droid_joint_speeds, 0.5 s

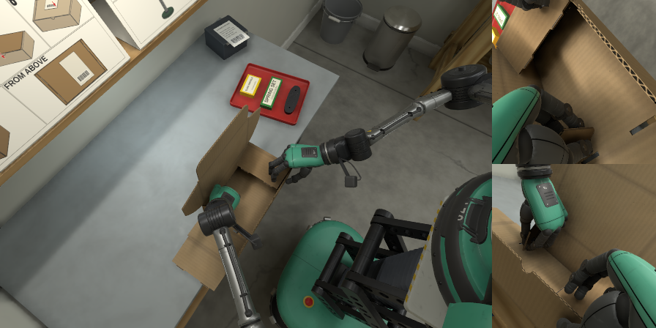R joints 32 49 -67 120 6 -39 63, 414 -17 69, 19 33 -92, 86 39 32, 29, tips 15 25 124, 23 69 125, 7 70 125, -10 41 62, -21 40 56. L joints 43 40 -55 88 66 -59 -58, 512 148 20, 26 21 -94, -9 98 19, 0, tips 23 -39 125, 25 -52 124, 4 -45 120, -10 -43 56, -21 -42 51. Torso joints 314. Base. Camera 355 321 814, 20 -38 -90, -83 -55 5

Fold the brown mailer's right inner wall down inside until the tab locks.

[0.06, -0.25, -0.04, -0.01, -0.09, -0.73, 0.15, 0.61, 0.000, -0.005, 0.000, 0.000, 0.003, 0.000, -0.001, 0.005, -0.001, 0.000, 0.000, 0.002, -0.001, 0.000, 0.003, 0.00, 0.00, 0.00, 0.00, 0.00, 0.00, 0.00, 1.00, 0.000, 0.000, 0.000, 0.000, 0.000, 0.000, 0.000, 0.000, 0.000, 0.000, 0.000, 0.000, 0.000, 0.000, 0.000, -0.001, 0.000, 0.000, 0.000]
